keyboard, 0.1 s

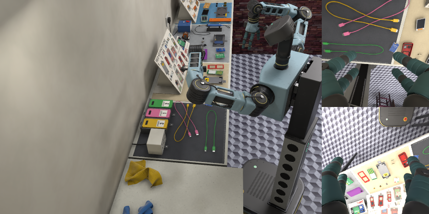R 436 991 1632, -1 100 -1, -59 -1 -81, 112, tips 19 -66 131, 19 66 131, -19 66 131, -19 -66 131. L 95 1079 1374, 2 100 0, 11 0 99, 61, tips 19 37 122, 19 -40 126, -19 -40 126, -19 40 126. Base. Camera 1321, -7 66 75, 99 11 0

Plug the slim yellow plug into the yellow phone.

R> d6 w4 L> a5 f10 w6 q6 x24 thumb 0 -2 -2 index 0 1 -2 middle 0 1 -2 ring 0 -1 -2
